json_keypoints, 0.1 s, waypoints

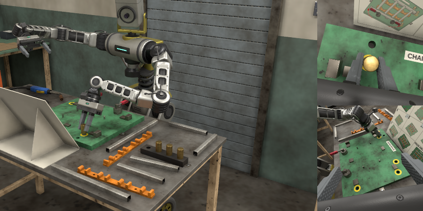R 437 -270 303, 2 91 -42, 100 -2 0, 110. L 503 184 56, 49 9 -87, 18 -98 0, 25. Base. Camera 1321 1393 726, -68 -63 -36, -69 73 2
{"right": {"points": [434.6, -379.0, 354.2, 371.8, -268.9, 303.7, 501.8, -271.7, 303.3]}, "left": {"points": [444.4, 172.9, 159.6, 507.3, 162.3, 55.5, 499.2, 206.0, 55.7]}, "base": [0.0, 0.0, 0.000]}

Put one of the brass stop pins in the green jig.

{"right": {"points": [434.2, -378.1, 354.8, 371.4, -268.3, 303.4, 501.4, -270.9, 303.4]}, "left": {"points": [444.0, 173.3, 152.5, 505.0, 174.3, 48.7, 501.3, 193.9, 48.6]}, "base": [0.1, 0.1, 0.001]}
